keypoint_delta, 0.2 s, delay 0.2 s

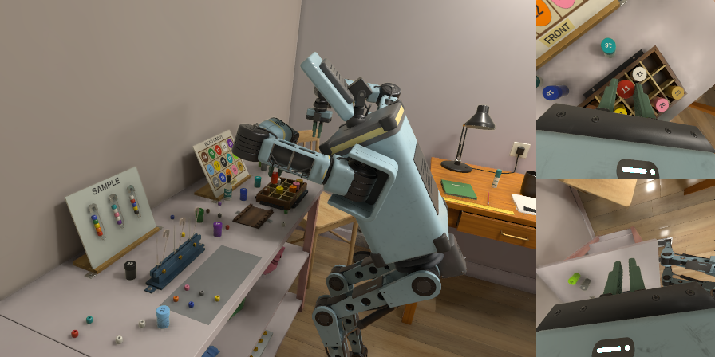R 273 495 1801, 0 100 1, 92 1 -39, 13. L 77 585 1493, -13 90 42, 95 -1 31, 28. Base. Camera 677, 3 38 93, 100 -8 0

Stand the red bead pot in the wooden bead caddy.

R500500500 L500504500494500499505500502 B500500500
